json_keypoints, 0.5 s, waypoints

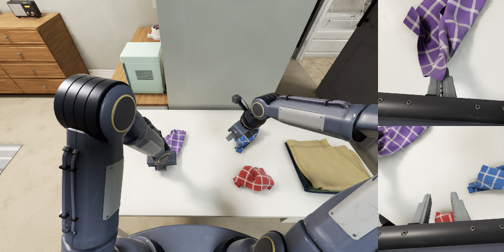R 480 -175 1030, 26 23 -94, 64 -77 -1, 33. L 427 109 886, 26 3 -97, 9 -100 -1, 2. Base. Head 0 49. Camera 51 -1 1577, 66 0 -75, 0 -100 0
{"right": {"points": [448.6, -202.5, 1142.4, 462.8, -155.0, 1029.9, 497.0, -195.9, 1029.6]}, "left": {"points": [395.6, 105.2, 1001.9, 427.8, 97.9, 886.0, 425.9, 119.5, 886.2]}, "base": [0.0, 0.0, 0.000], "head": [0.001, 0.851]}

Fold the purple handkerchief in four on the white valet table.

{"right": {"points": [448.7, -202.9, 1142.1, 462.9, -155.4, 1029.7, 497.1, -196.3, 1029.4]}, "left": {"points": [349.3, 109.1, 965.3, 372.4, 99.6, 847.5, 372.2, 119.6, 847.5]}}
